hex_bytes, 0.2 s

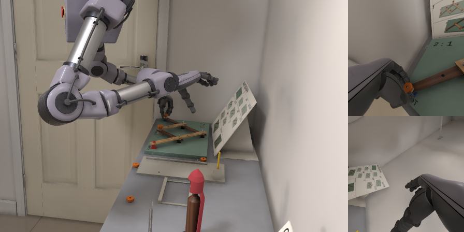R 112 344 1278, 65 71 27, 44 -64 63, 96, tips 15 -12 123, 26 105 124, 5 106 125, -16 106 122, -40 102 103. L -8 632 1953, -1 100 -1, -60 -2 -80, 26, tips 15 -27 124, 22 -68 125, 5 -67 125, -12 -43 56, -28 -40 51. Base. Camera 690, 2 31 95, 100 -6 0

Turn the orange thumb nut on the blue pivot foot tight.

80080080080080080000080080080080080080080080080080080080080080080080A7FA8038027F8312B8C8008008008008008008007F28017FF8078207FF80781A800800800
